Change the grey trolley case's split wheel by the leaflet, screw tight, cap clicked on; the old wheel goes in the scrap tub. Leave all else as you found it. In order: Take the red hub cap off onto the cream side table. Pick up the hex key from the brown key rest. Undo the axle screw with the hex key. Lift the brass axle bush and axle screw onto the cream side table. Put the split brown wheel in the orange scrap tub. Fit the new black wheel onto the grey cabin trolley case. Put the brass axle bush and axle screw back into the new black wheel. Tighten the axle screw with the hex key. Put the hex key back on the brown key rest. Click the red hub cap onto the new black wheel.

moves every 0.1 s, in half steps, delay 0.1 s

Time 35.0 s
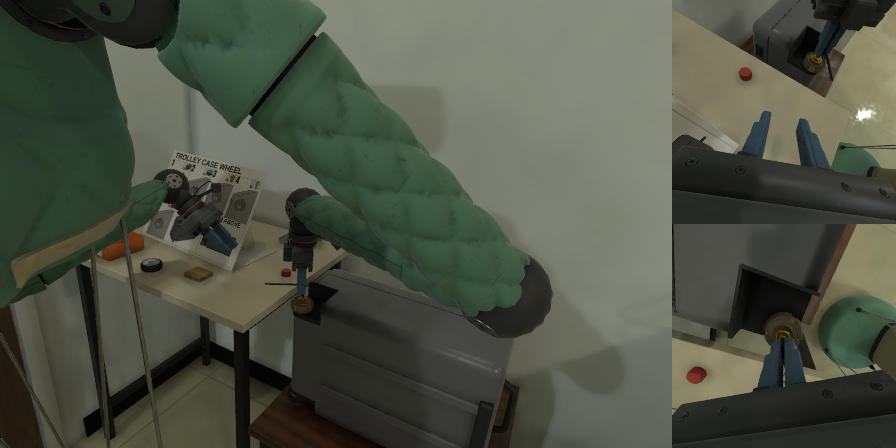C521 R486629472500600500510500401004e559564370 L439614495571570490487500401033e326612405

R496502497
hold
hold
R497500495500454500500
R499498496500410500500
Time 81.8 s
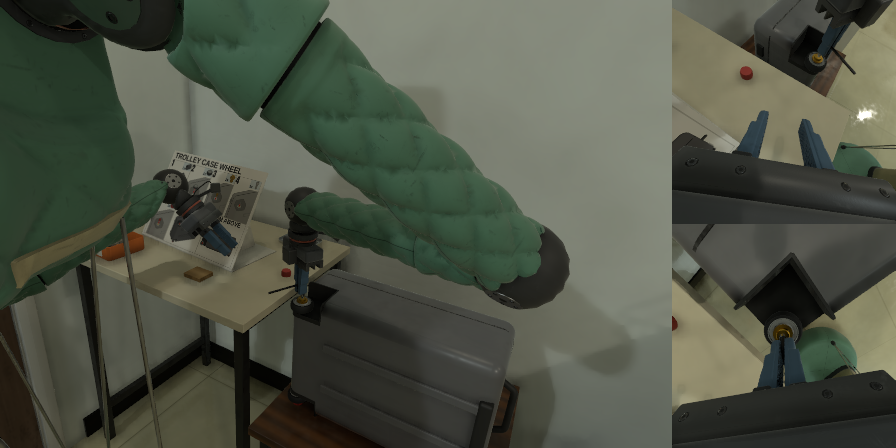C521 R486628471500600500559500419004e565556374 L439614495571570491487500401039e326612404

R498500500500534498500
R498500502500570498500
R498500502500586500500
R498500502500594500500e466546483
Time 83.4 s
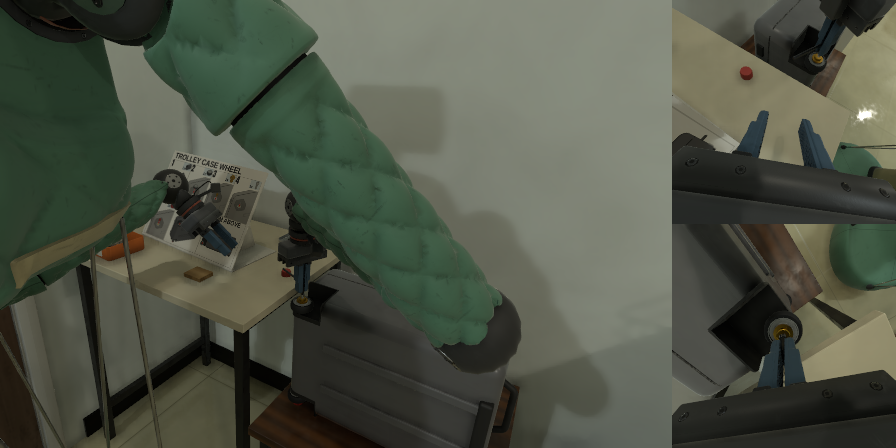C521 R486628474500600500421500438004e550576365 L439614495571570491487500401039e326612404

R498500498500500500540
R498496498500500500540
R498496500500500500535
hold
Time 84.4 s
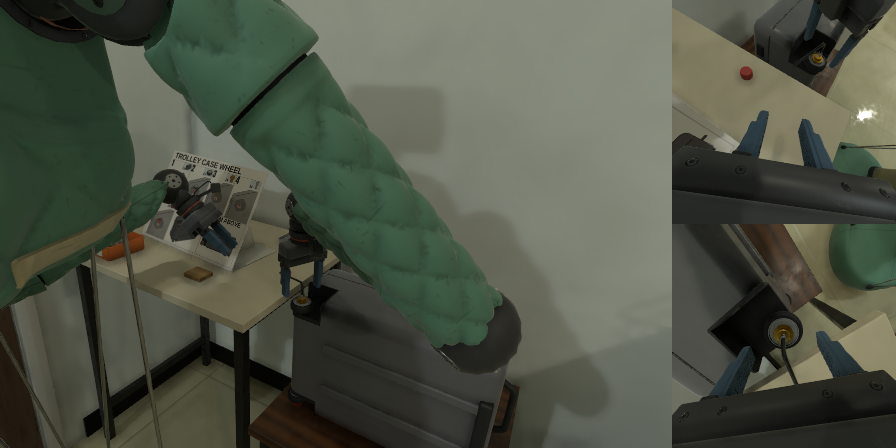C521 R486628474500600499421500438080e549576366 L439614495571570491487500401039e326612404

R477490547500492500500
R484494568502492500500
R498496570502494500500
R518498557500494500500
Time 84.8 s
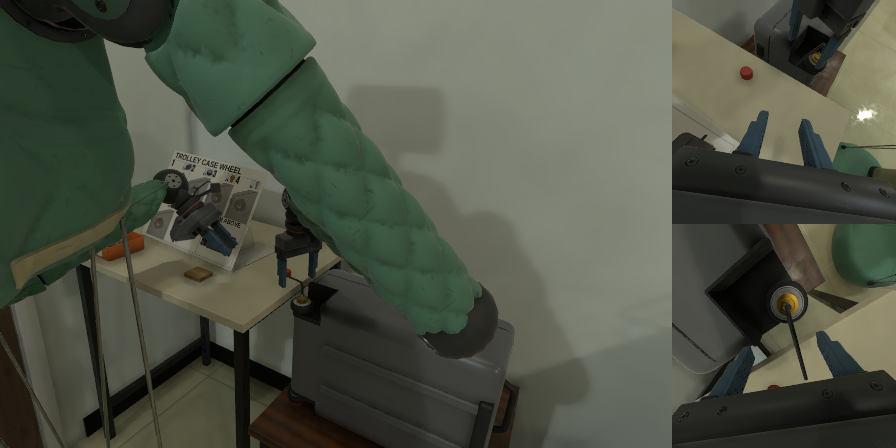C521 R484627487500600500425500434080e545577377 L439614496571570491487500401039e326612404

R540498546500492500500
R561496537500492500500
R581496516502492500500
R588496491502490500500
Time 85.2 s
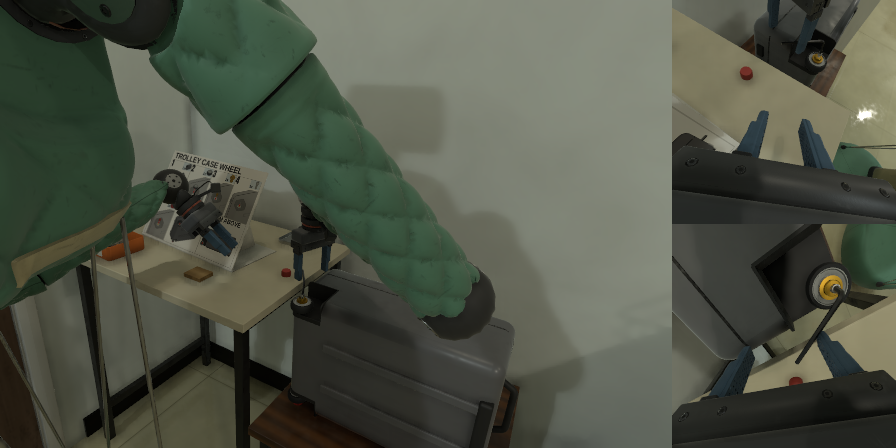C521 R496628494499600499429499430080e549573380 L439614495571570491487500401039e326612404

R581496458500490498500
R561496430500490498500
R528498409500488500500
R492498402500488500500
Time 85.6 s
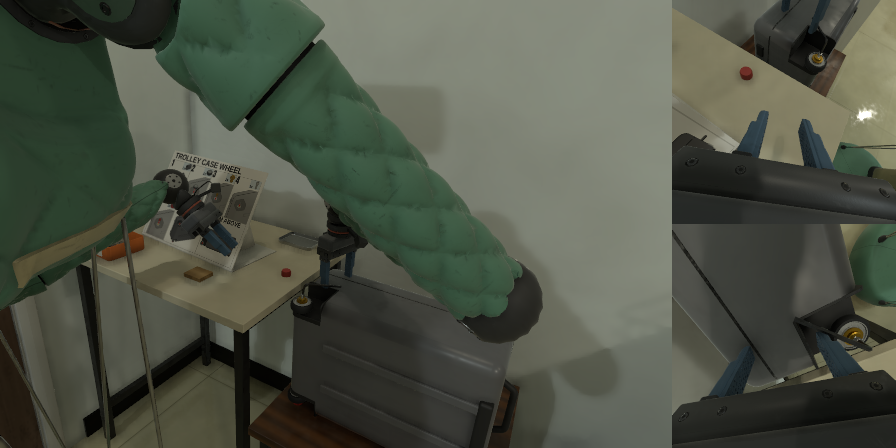C521 R509628481500600500435500424080e559565366 L439614495571570491487500401039e326612404

R452496412500490500500
R425496434500490500500
R403498469498490500500
R396500503498490500500
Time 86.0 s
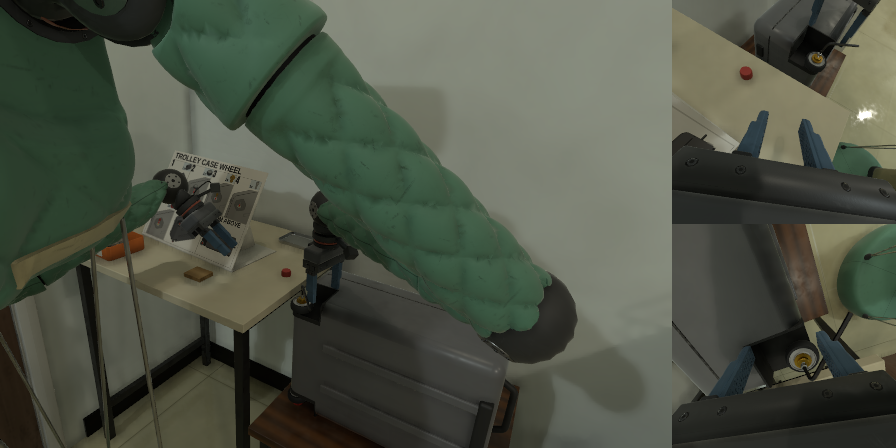C521 R495627468500600500441500419080e559567360 L439614495571570491487500401039e326612404

R405498540500488500500
R425498570500488500500
R456498591500490500500
R491496598500490500500
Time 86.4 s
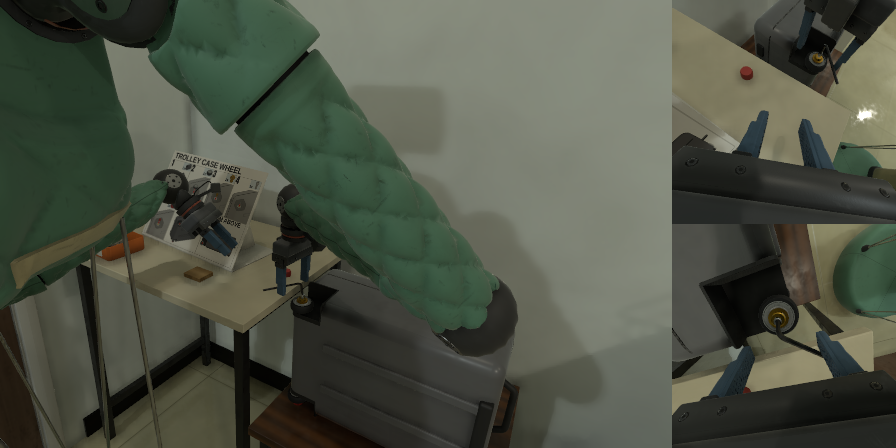C521 R480628478500600500447500415080e551574371 L439614496571570491487500401039e326612404

R529496589500490500500
R560496572502490500500
R583496539502490500500
R592496506500490500500
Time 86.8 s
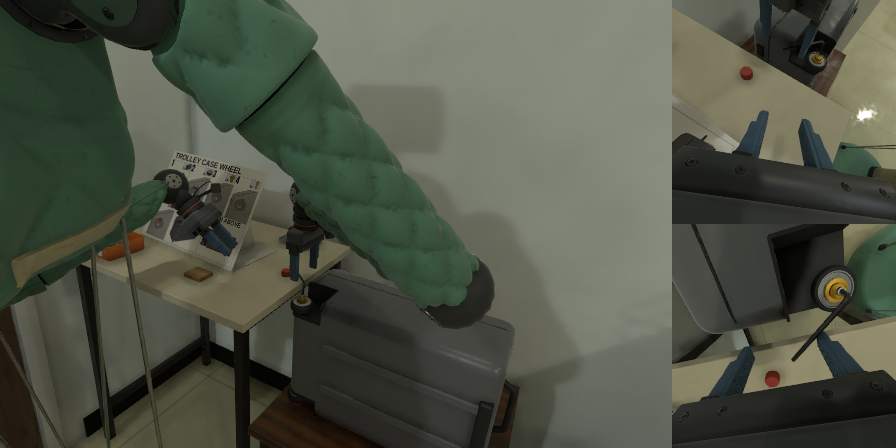C521 R491628496500600499454499411080e550571384 L439614495571570491487500401039e326612404

R586496468500490500500
R568496439502490500500
R537496415502488498500
R505496402500488498500
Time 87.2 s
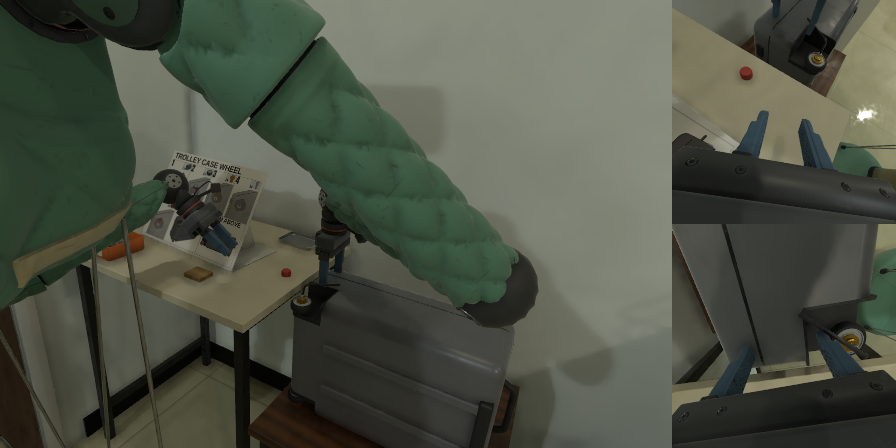C521 R506628485500600500462500408080e560563371 L439614495571570491487500401039e326612404

R465498408500490500500
R433498423500490500500
R408498456498490500500
R395498486498490500500
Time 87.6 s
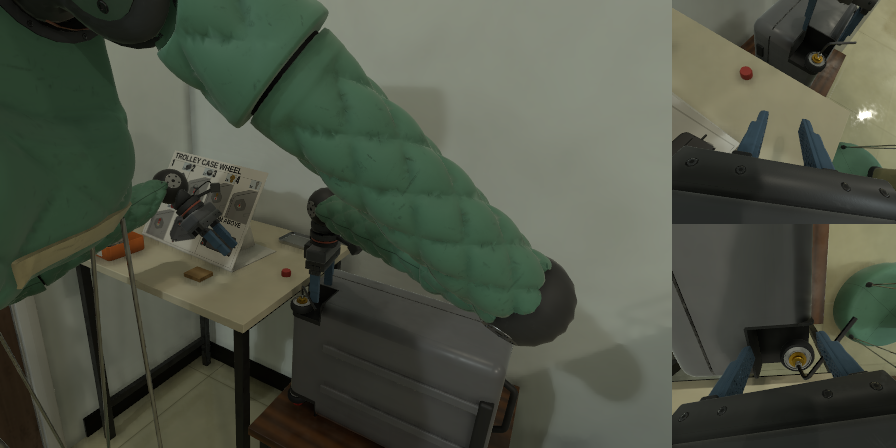C521 R494627470500600500469500405080e561564364 L439614495571570491487500401039e326612404

R395500525500488500500
R414498558500488500500
R445496585500490500500
R478496596500490500500
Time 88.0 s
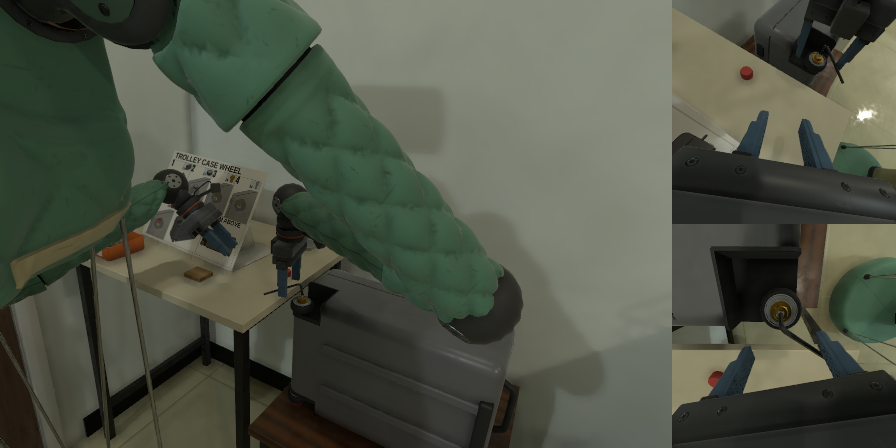C521 R476628481500600500477500403080e550572379 L439614496571570491487500401039e326612404

R519496592500490500500
R551496580500490500500
R577496552502490500500e513480518
R588496517502490500500
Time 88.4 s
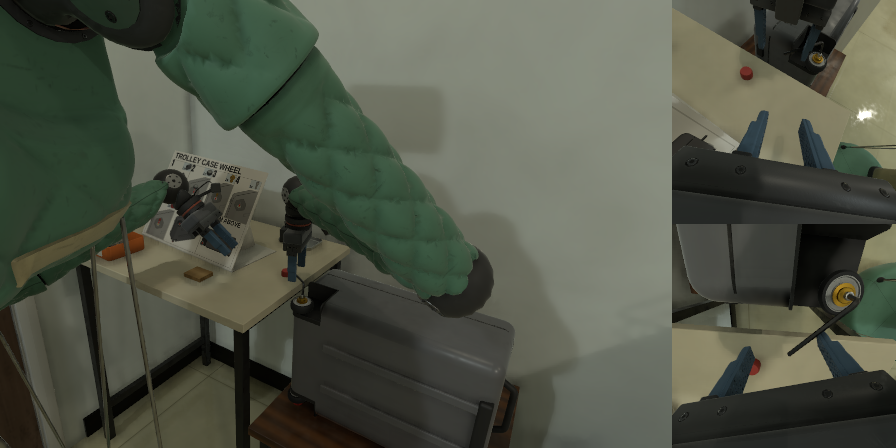C521 R486628497500600499484499401080e549569389 L439614495571570491487500401039e326612404

R590498477500488500500
R579496445500488500500
R549496418502490500500
R522496410500490500500
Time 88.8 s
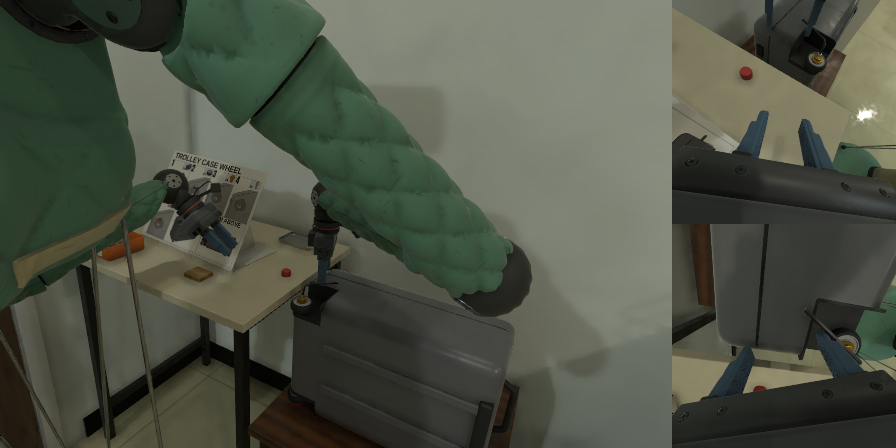C521 R502628488500600500492500400080e560562376 L439614495571570491487500401039e326612404

R503498438
R499498478
hold
hold
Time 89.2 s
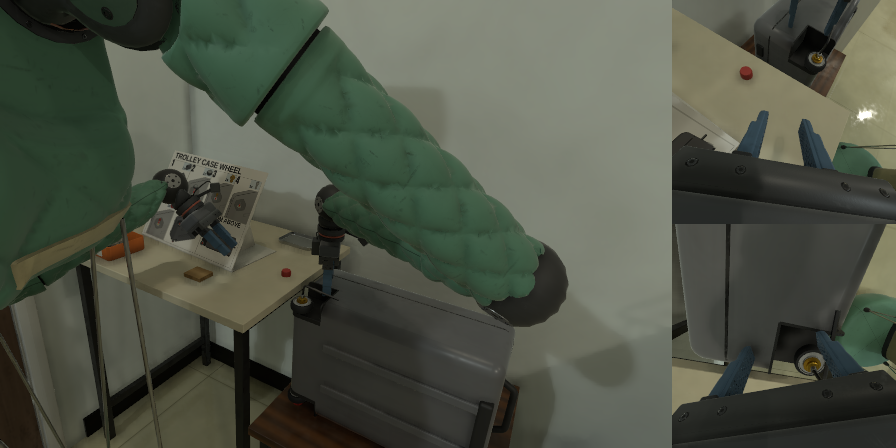C521 R502628480500600500495500400080e563560370 L439614495571570491487500401039e326612404

hold
R471496461502496498500
R439496432502492498500
R410496438500488500500
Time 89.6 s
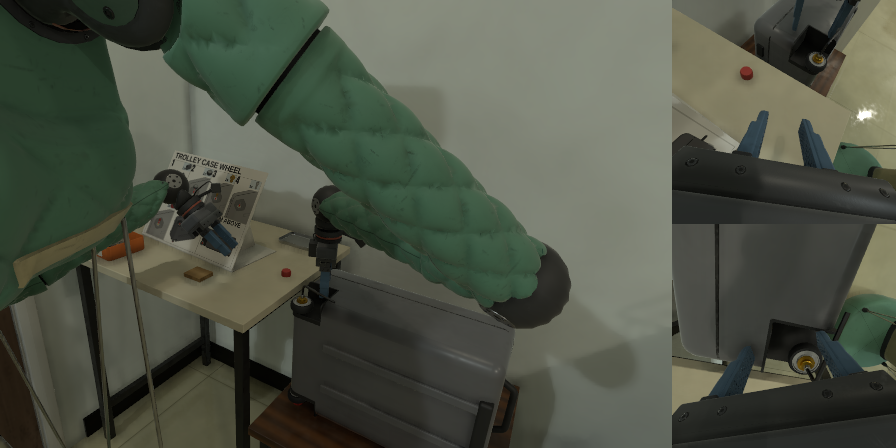C521 R497628473500600500498500400080e563560367 L439614495571570491487500401039e326612404

R397496472498488500500
R395498513500490500500
R408500549500490500500
R434500577500490500500
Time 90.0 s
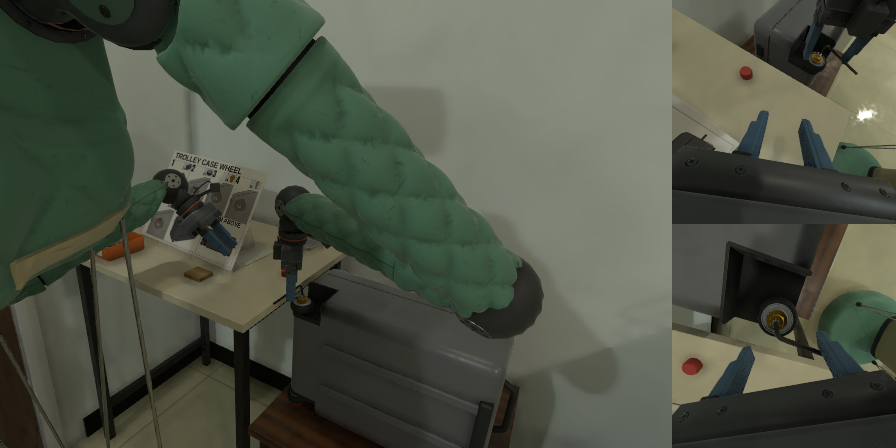C521 R476628475500600500506500400080e554569376 L439614495571570491487500401039e326612404

R466496590500490500500
R504496594500488500500
R538496585500488500500
R570496561502490500500
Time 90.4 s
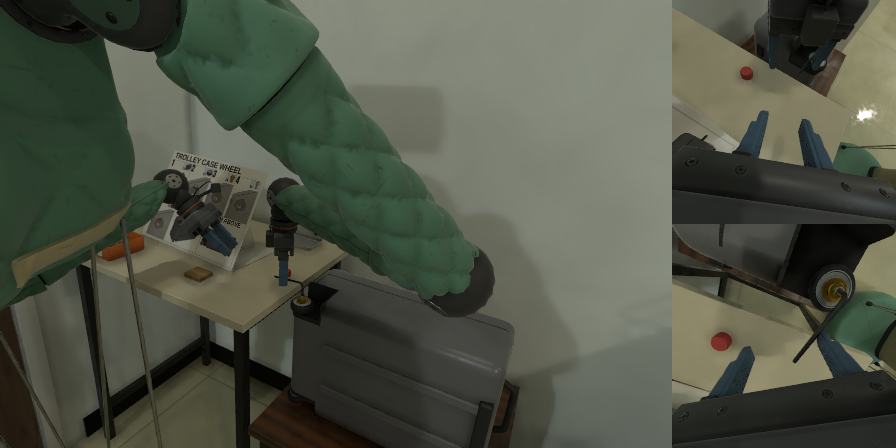C521 R476628494500600499514499401080e549569391 L439614495571570491487500401039e326612404

R586496531502490500500
R593496490500490500500
R583496456500490500500
R560496424500490500500
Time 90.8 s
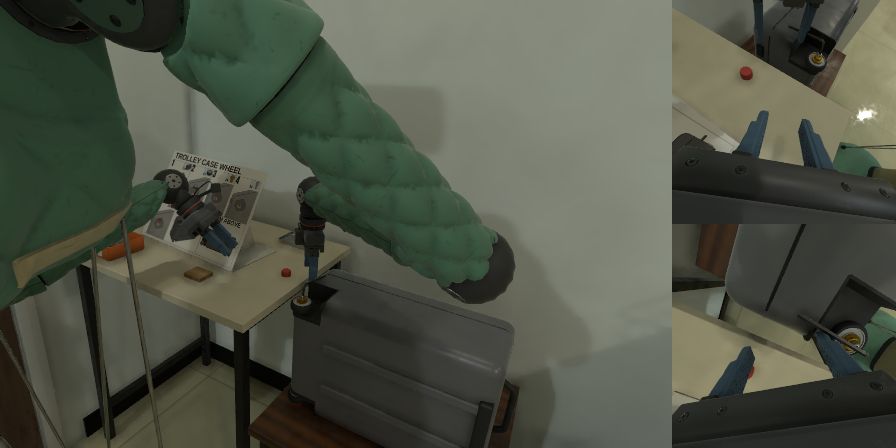C521 R495628493500600499522499402080e558562385 L439614495571570491487500401039e326612404

R526496407500490500500
R490498402500488500500
R455498408500488500500
R424498430500490500500
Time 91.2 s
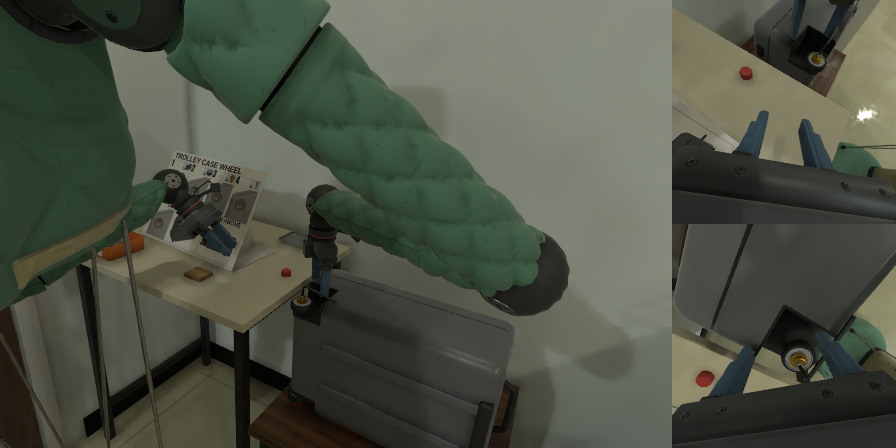C521 R494628474500600500530500405080e565558371 L439614495571570491487500401039e326612404

R403498461500490500500
R395498498500490500500
R400498532498490500500
R425498566498490500500
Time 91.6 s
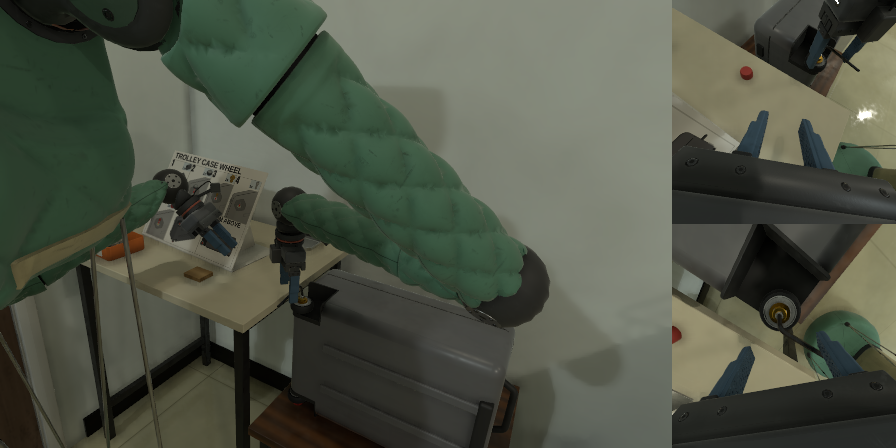C521 R474628472500600500537500407080e557565378 L439614495571570491487500401039e326612404

R452498588500488500500
R492496594502488500500
R527496589500490500500
R561496566500490500500
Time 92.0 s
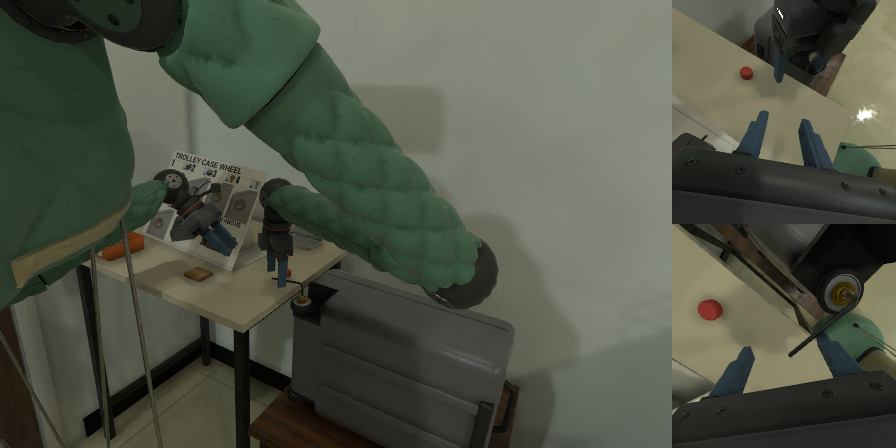C521 R471628491500600499544499410080e550567393 L439614496571570491487500401039e326612404

R583496543502490500500e520476503
R591496499502490500500
R590496465502490498500
R569496433500490498500
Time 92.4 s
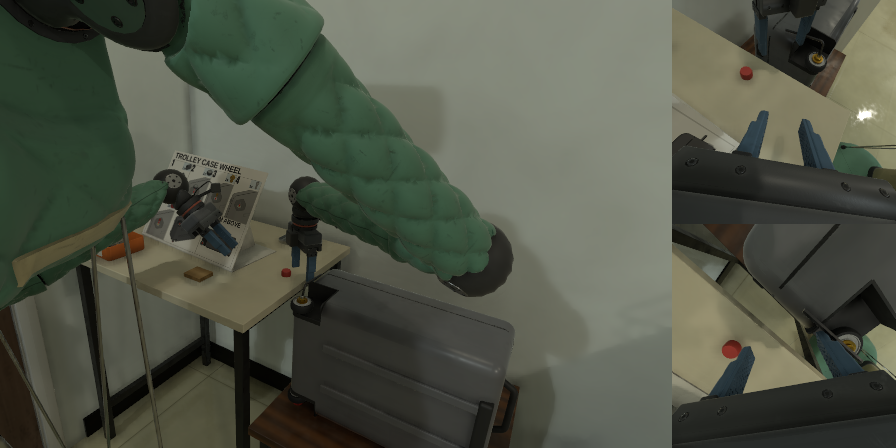C521 R488628495500600500550500414080e555562391 L439614495571570491487500401039e326612404

R540498411500490500500
R503498399500488500500
R470498401500488500500
R433498421500490500500
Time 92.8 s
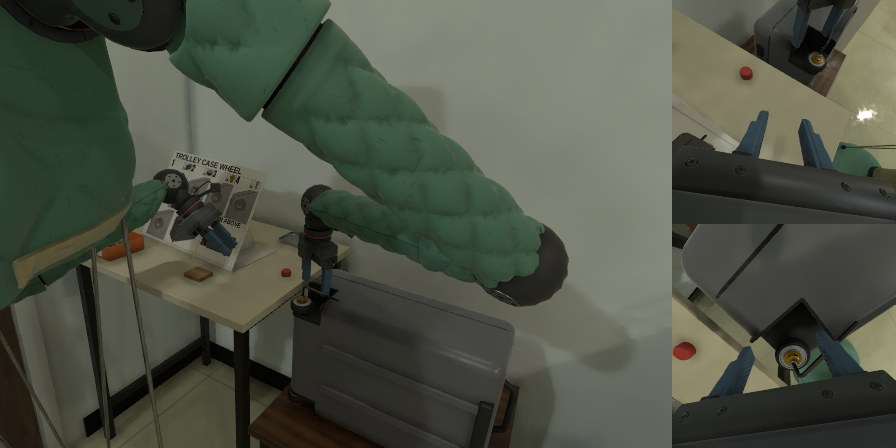C521 R492628474500600500558500419080e565555373 L439614495571570491487500401039e326612404

R411498444498490500500
R406496480
R418498506
R437498519500500500500
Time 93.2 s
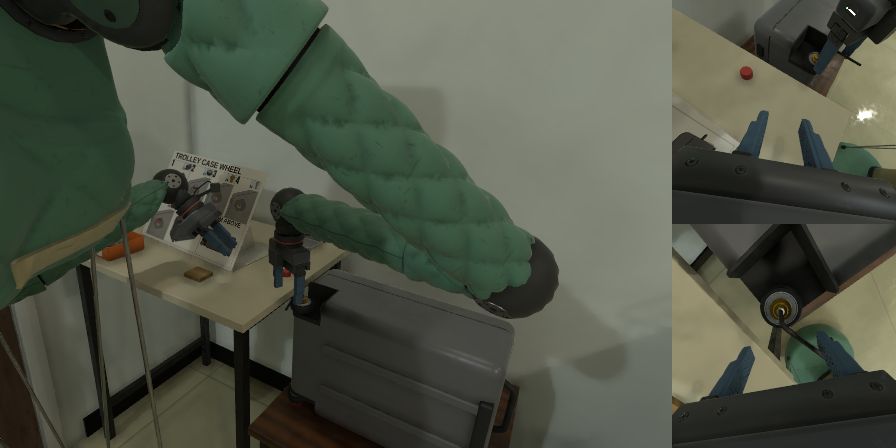C521 R475628468500600500562500421080e560562377 L439614495571570491487500401039e326612404

R465498521
R510496512505500495500
R548496503508500489500
R567498498510500487500
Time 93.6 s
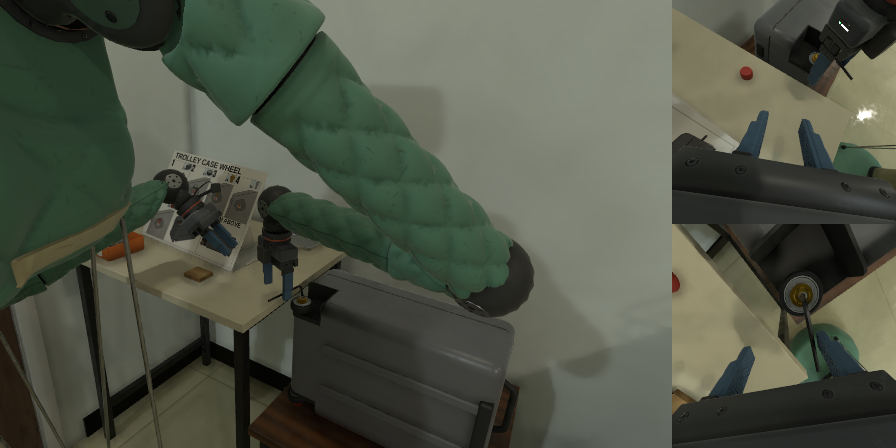C521 R476628471504600502561499421080e559562378 L439614495571570491487500401039e326612404

R563500499510500489500
R547504499507500493500
R524504500503500494500
hold
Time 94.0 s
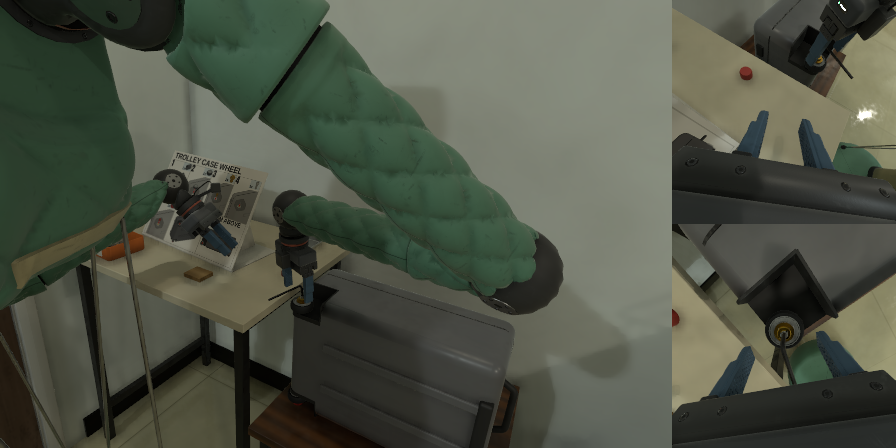C521 R486629471510599507562500421080e563558374 L439614495571570491487500401039e326612404

hold
R498496500502500500500
hold
R498498498
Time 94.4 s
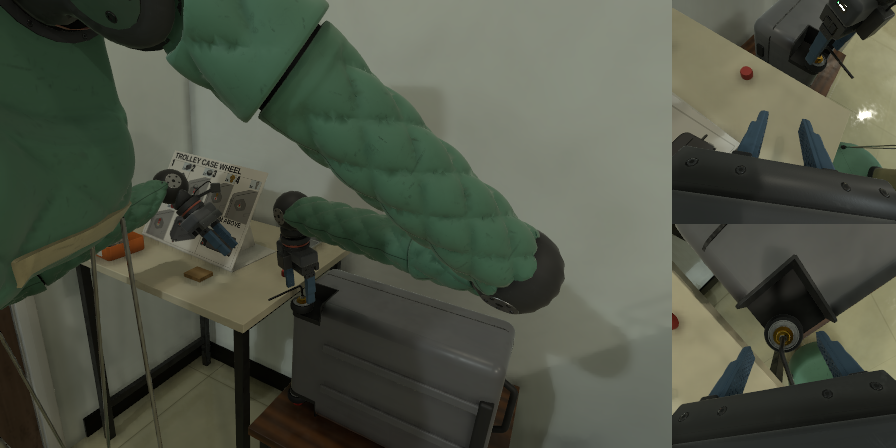C521 R486629471510599508562500421080e564558374 L439614495571570491487500401039e326612404

hold
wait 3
R496498497
hold
hold
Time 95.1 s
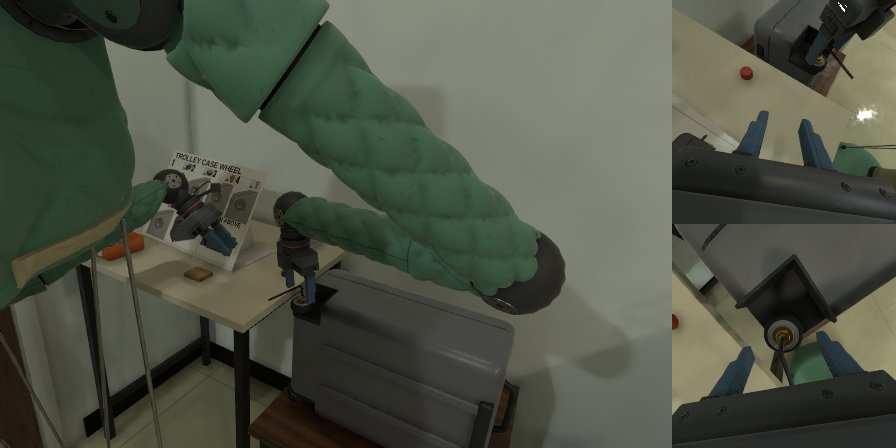C521 R486630471510599508562500421080e563558374 L439614495571570491487500401039e326612404

R498496500
R498496500500500500460
R498496500500500500460
R498498500500500500460
R498498498500500500460
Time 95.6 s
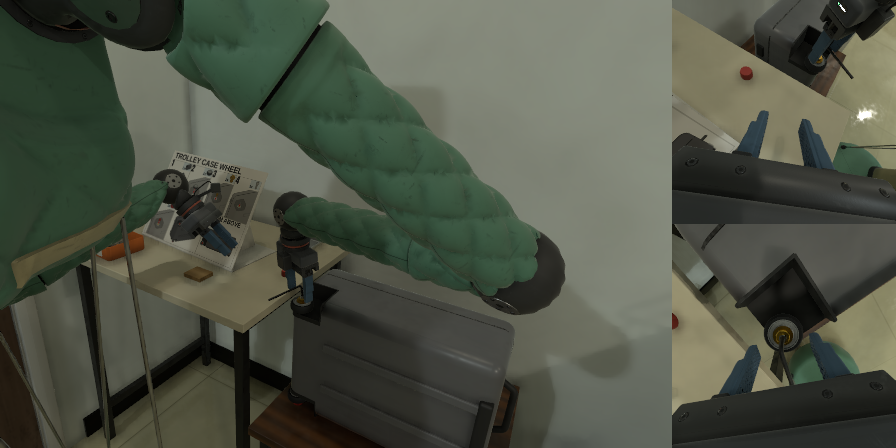C521 R486630471510599508562500421042e563558374 L439614495571570491487500401039e326612404

R498498498500500500460
R498496498500500498460
R498496500
R498498500500500500500
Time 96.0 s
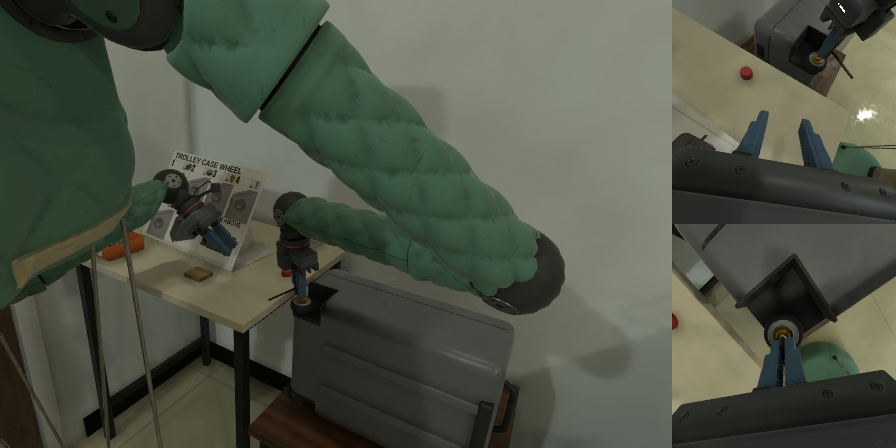C521 R486630471510599508562500421005e563558374 L439614495571570491487500401039e326612404

R498498500495500505500
R500498500488500514500
R500498500487508516500 L510498489500498502500
R498498500493524509500 L533498471499496504500
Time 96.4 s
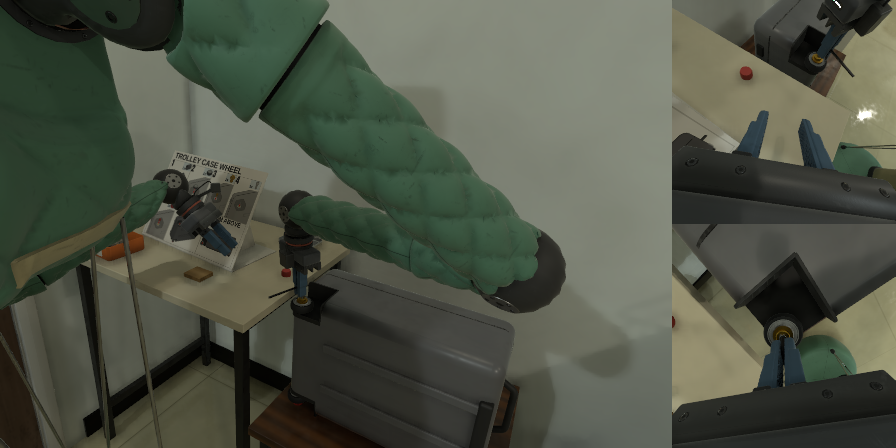C521 R486630471503600502561500421004e564558374 L439614495571570491487500401039e326612404

R498498500498534502500 L554496449499492506500
R498498500500538500500 L568496437501488506500
R498498500502538500500 L575496432501486506500
R498498500500538498500 L575498430501486508500
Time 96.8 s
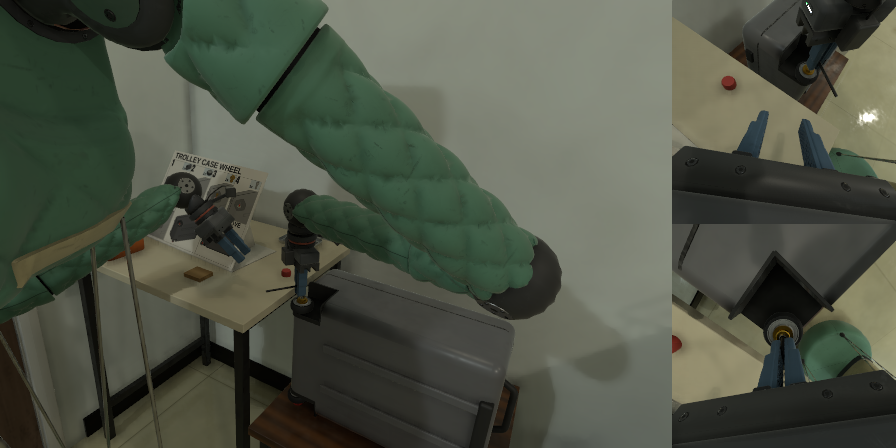C521 R486630472501600500537500407004e562560373 L454614483568574496495499400039e337614395

R498498502500538498500 L570508438501488508500
R498498502500538500500 L558528452501490506500e541500468
R498498500500530500500 L539542469500494502500
R498498500 L522548487
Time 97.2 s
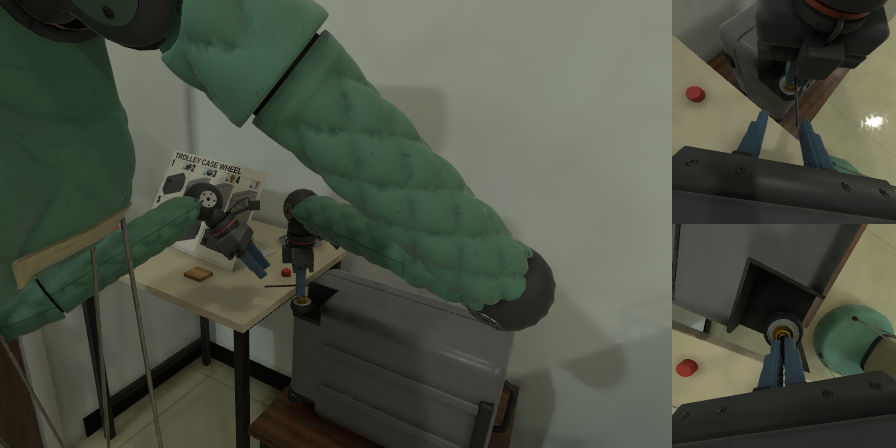C521 R486630472501600500513500401005e560563371 L466620472564577502503500400039e345614386

L508538501
L500518512
R498498500500510498500 L497502520500504500500
R498498500500526498500 L498496524500514500500
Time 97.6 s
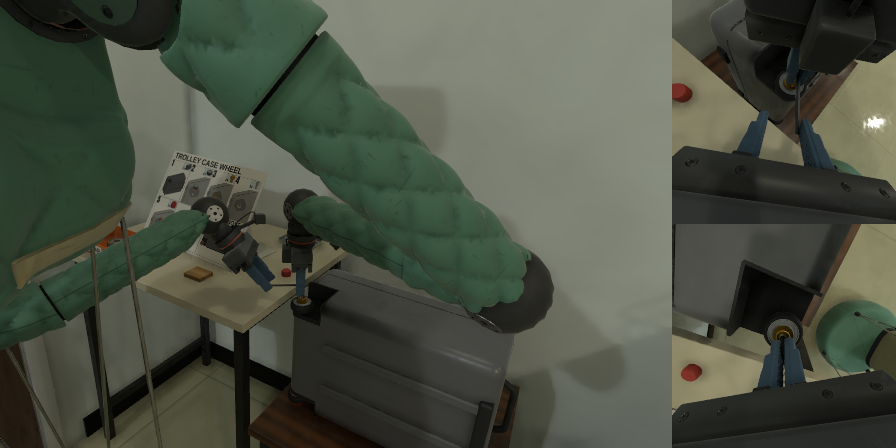C521 R486630472501600500509500400005e559564371 L468625474564577500501499400040e345614388

R498498500500534500500 L502496527500522500500
R498498500498536500500 L502496527500526500500
R498498500498536500500 L504498527502526500500e499492577
R498498500500536500500 L504496527502526498500
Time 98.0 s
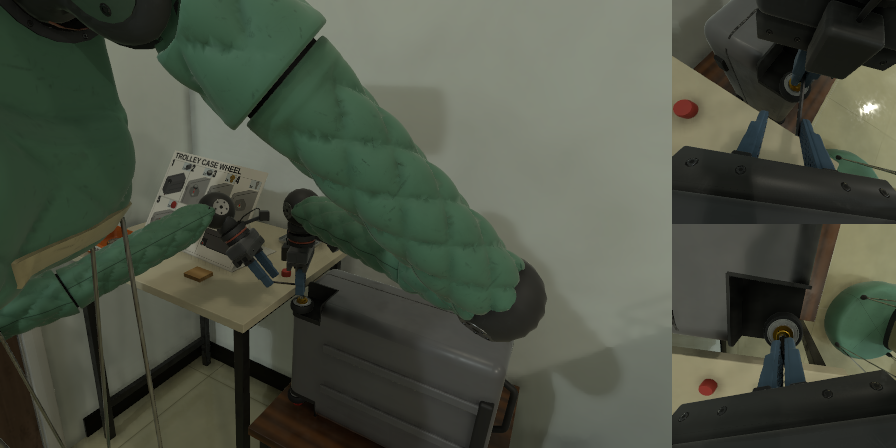C521 R486630472501600499486500401005e558566370 L469625479563577491486499401040e345613397

R498498500500536500500e481522491 L507496523500524498500
R498498500500536500500 L509496524500524500500
R498498500500536500500 L511496524500524500500
R496498499500538500500 L513496524500526500500
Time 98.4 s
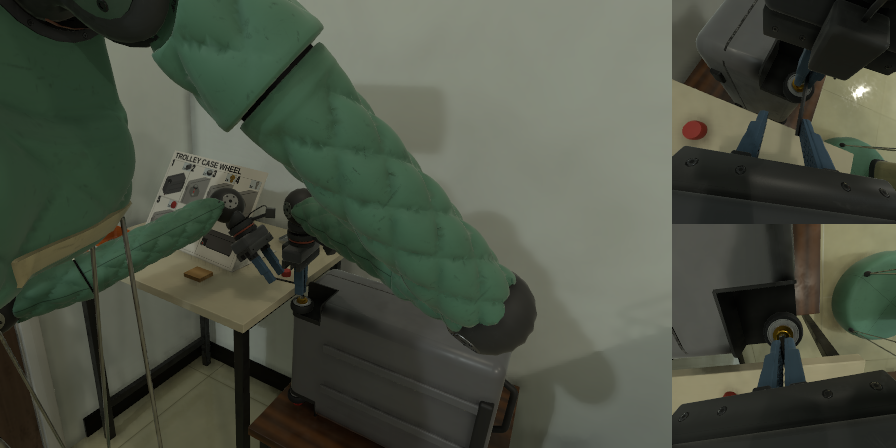C521 R486630473501600500458500409005e554571368 L471625484560577478466499406041e346611413

R496498497500538500500 L515496522500526500500
R496498497500538500500 L515496522502524498500
R496498497498536500500 L517494521502522498500
R496498497498536500500 L519494519502524500500
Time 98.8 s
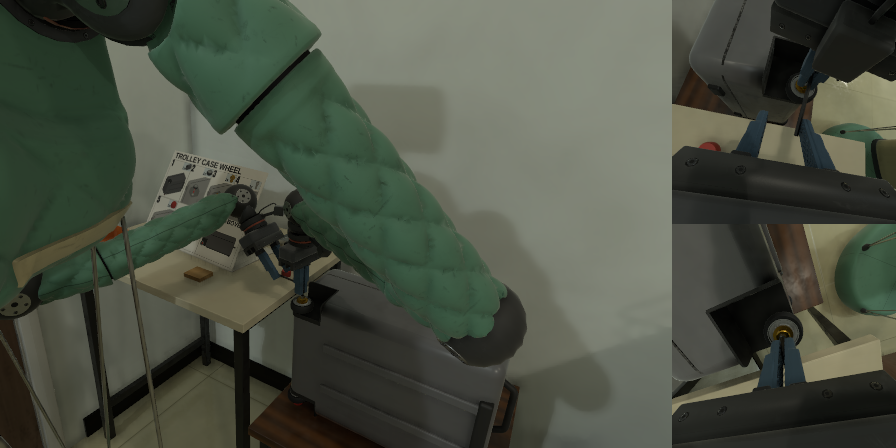C521 R486630473501600499435500424005e550574366 L474626488555577467449499414041e350608425

R496498497500536500500 L520494517500524498500
R496498497500536500500 L522496517500524498500
R494498497500538502500 L524496516502524498500
R494498497500538502500 L526494514502524498500
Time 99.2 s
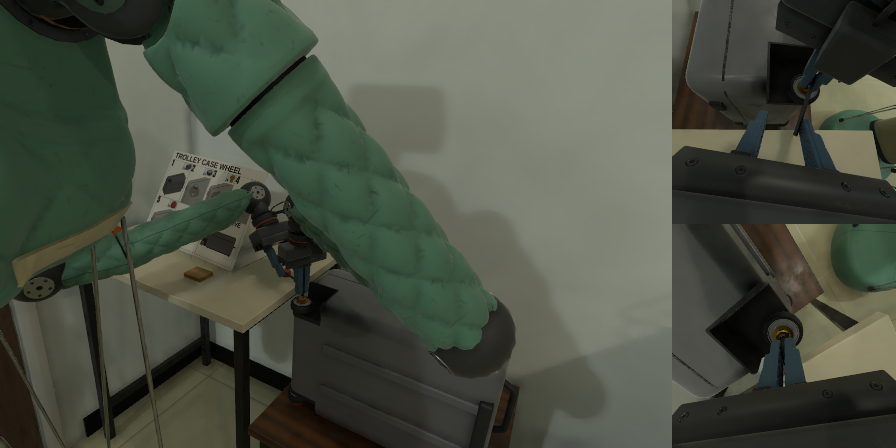C521 R487630474501600499417501444005e547578364 L479626491548577457434499425042e356603436

R494498497500538502500 L527494512500522498500
R494498497500538502500 L529494510500522498500
R492498497498528502500 L523494508502518498500
R492498497498514500500 L514494504
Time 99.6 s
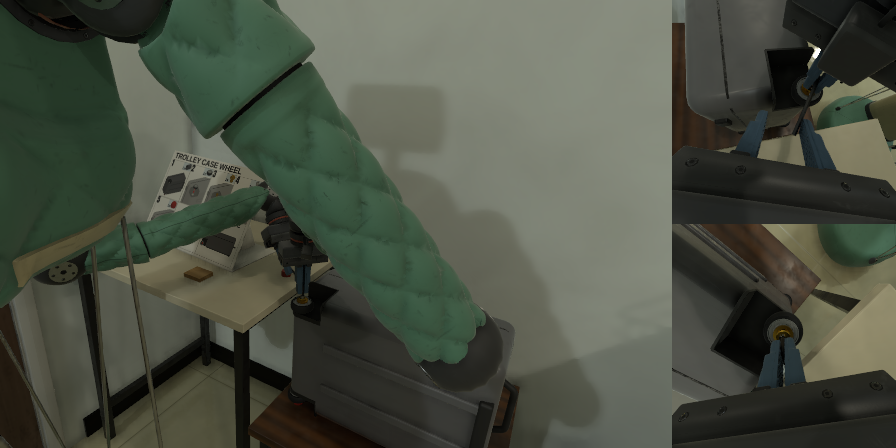C521 R487629474501600499406500465005e543581362 L483626493539577449422499438042e362599444

hold
hold
hold
R494498497500486502500 L495494495
R496498497500474502500 L483494489
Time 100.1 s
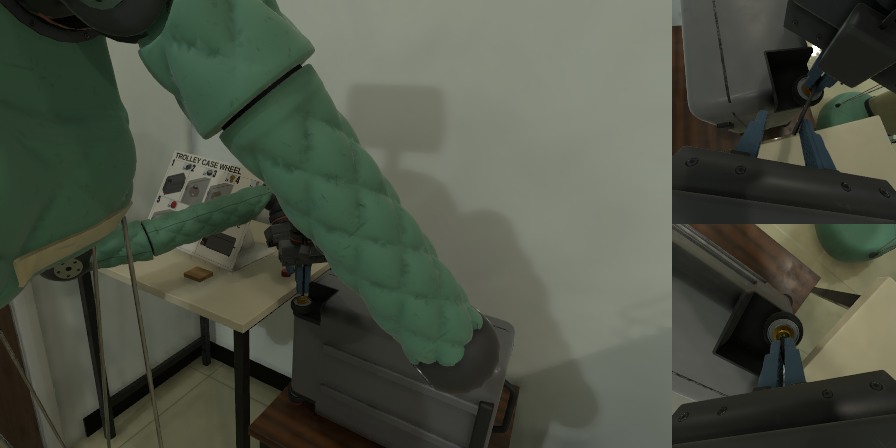C521 R487629474501600499406501466005e544581362 L484626493539577449421499439041e362599444

R496498497500476500500 L478496487
R496498497498482500500 L475494488500498500500
L472472496503492505500
R498498500500496500500 L465452505507484507500
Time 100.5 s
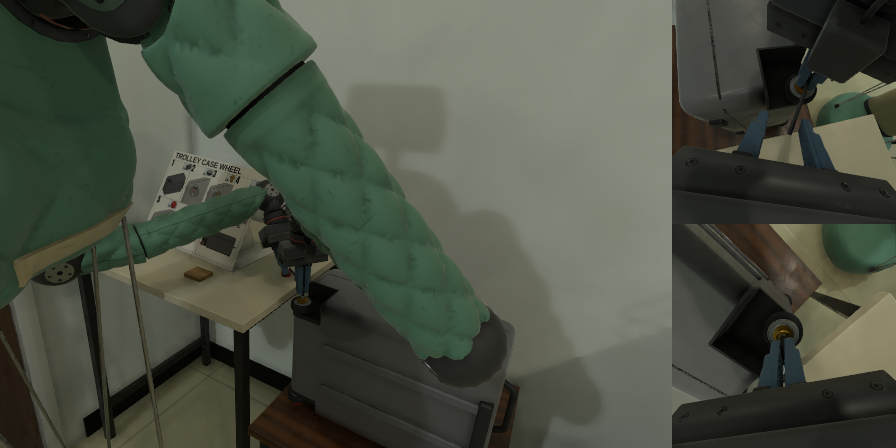C521 R487630474501600498412500452004e546579364 L479624491540577450422500437039e357601442

L449442502501478504500
R498494500 L434442496490474499500
R496468499 L431456486481478493500
R496440501502498498500 L428468479473480488500e456520457
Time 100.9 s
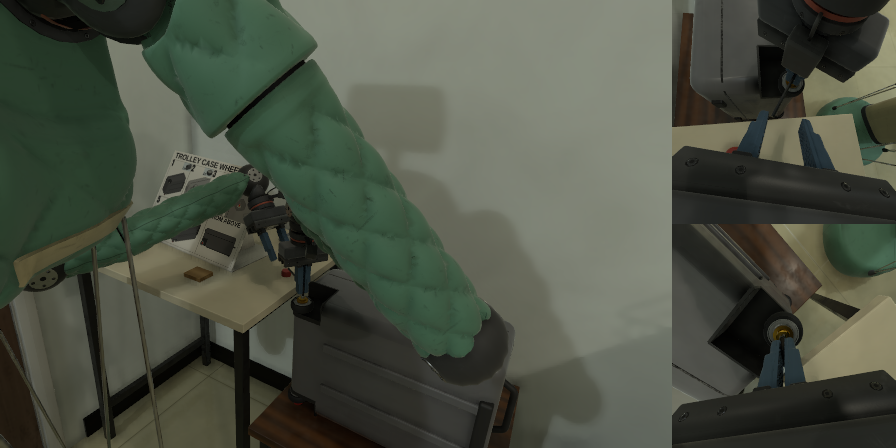C521 R487629474501600499413500452004e546579364 L468613491546577456434497425039e348605435

R493438507505490491500 L433476478470484485500e437512474
R486450510511480483500 L434478482470484483500e435510476
R483468516513476480500 L439480491472482486500e455510465
R482480515515474478500 L444482496472478486500
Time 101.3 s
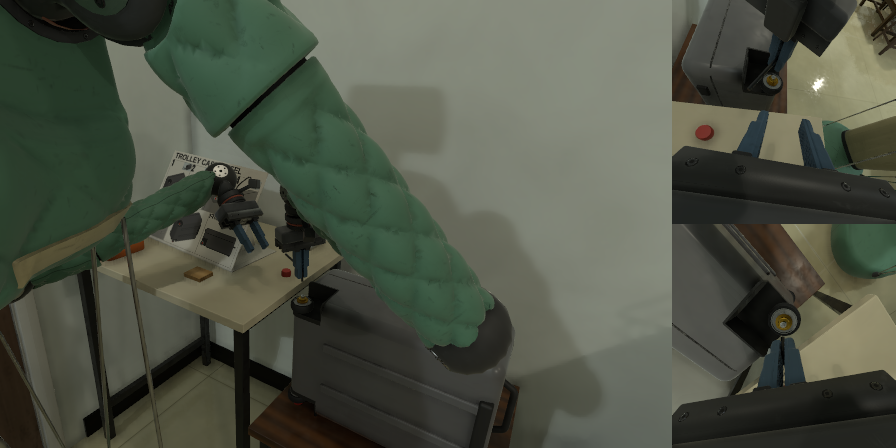C521 R485617476508600505418510443004e548576369 L454608487560561449443487419039e335608427

R481484517515474480500 L453484503472478488500
R482486515515474480500 L460486512473476490500
R481486517515472478500 L465488521475474490500
R479486517515472478500 L466490525475474492500
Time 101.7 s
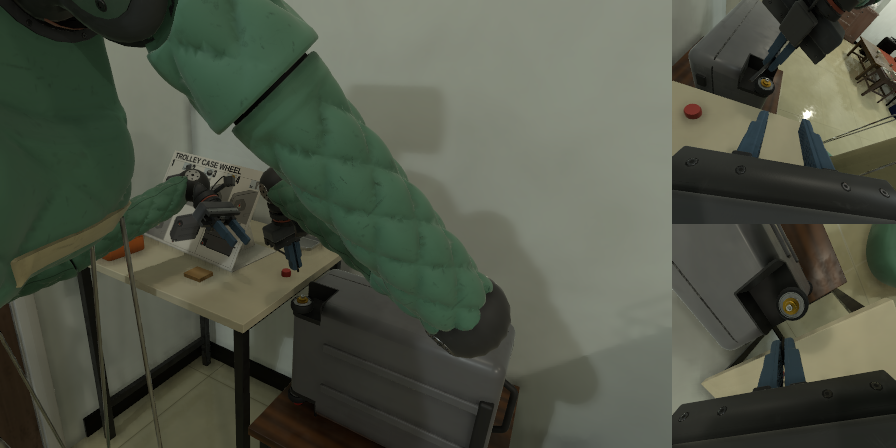C521 R481615480521596518433528431004e549574374 L445605489573546450457474414039e332610417

R479484517515474478500 L468490526475474492500
R479484517515474480500 L468490524477476492500
R479484517515474478500 L473492520481480493500
R479484517515474478500 L480494515487484494500
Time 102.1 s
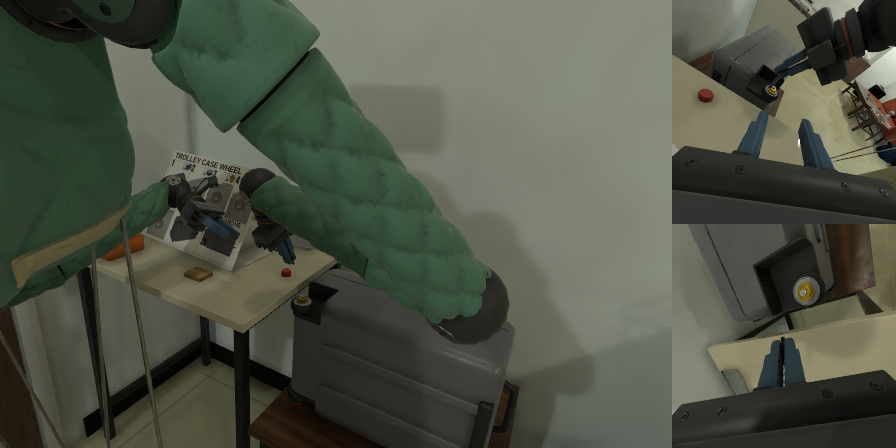C521 R478612484531589534454545424004e550572378 L438604495584533457471461413039e332611410

R477484517515474478500 L489496508492490497500
R479482519515474480500
R477484517515472480500
R477484517515472478500
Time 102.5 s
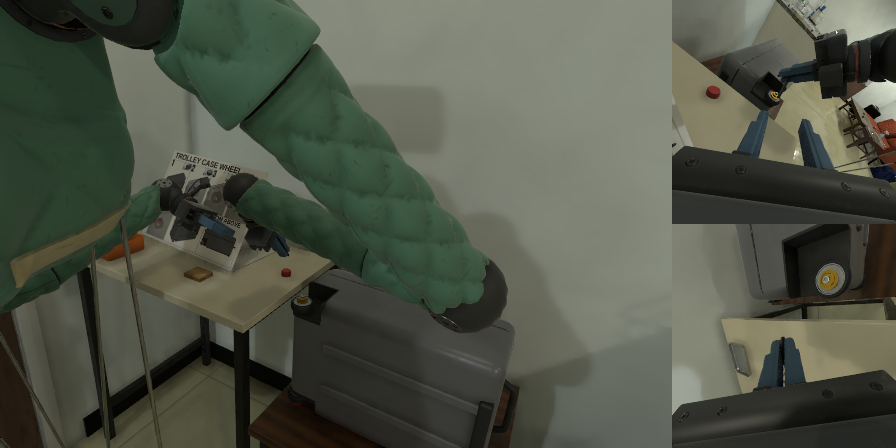C521 R473609488536579550477559423004e551570382 L437603497587530460475457413039e333612408

R475482517517474478500
R475482519517474478500
R475482519515474478500
R475482517515474480500
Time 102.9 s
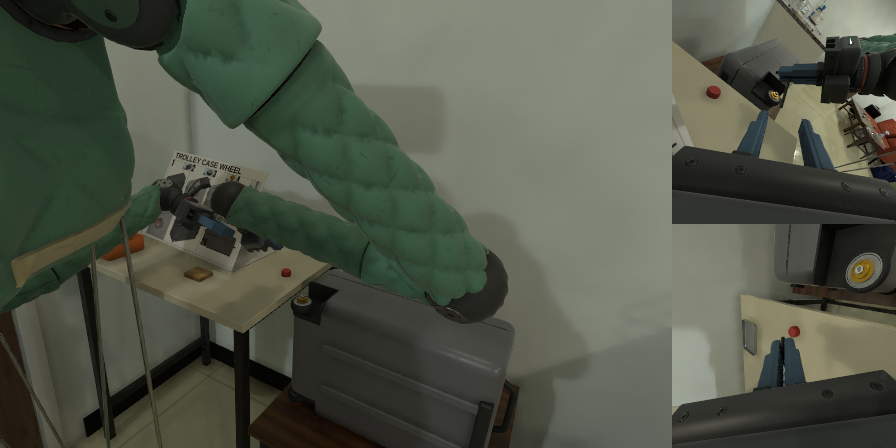C521 R469606492537566565502570428004e552568385 L437604497587530461475457413039e333612408

R474482514515472480500
R475482517515472478500
R473482516515474478500
R474484514515476480500
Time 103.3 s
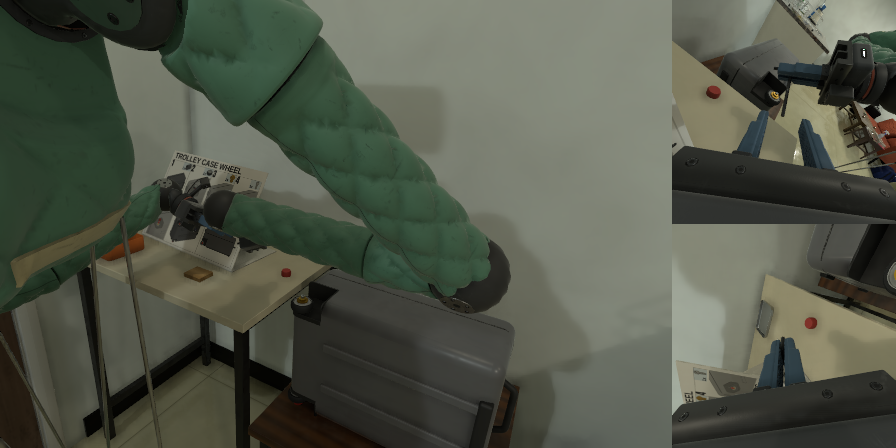C521 R464603496532553579527574439004e553566388 L437604497587530460475457413039e333612408

R478486513513478484500e510482518
R484488510510482487500
R491492505
hold
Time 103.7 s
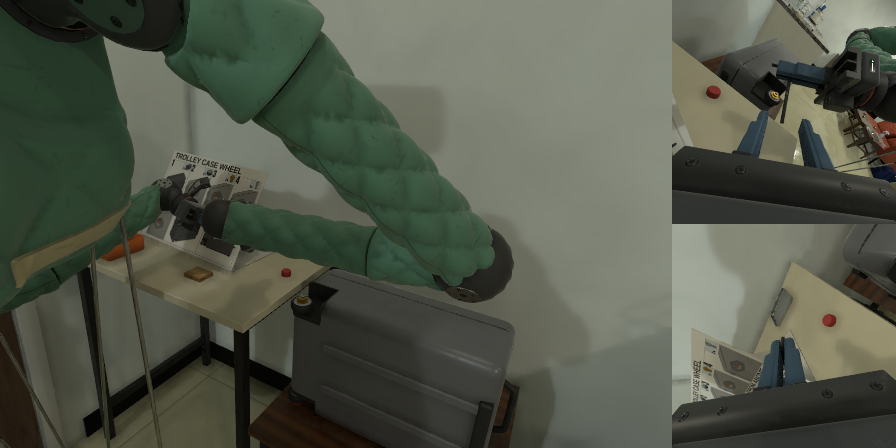C521 R460601498525543587543575450004e555563390 L437604497587530460475457413039e333612408

R496496497500500498500
hold
hold
R498498500 L516504488500500500482
